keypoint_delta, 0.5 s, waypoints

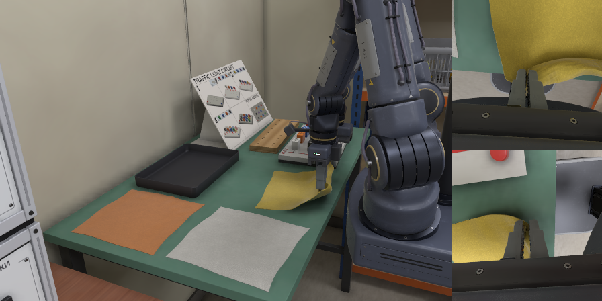R 295 495 1130, 0 100 0, 90 0 -45, 7. L 229 483 958, 0 100 0, 44 0 90, 3. Base. Camera 550, -2 37 93, 100 4 0

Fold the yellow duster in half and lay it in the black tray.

R500500499450500527552501476 L501500501525501554472501445 B500500500
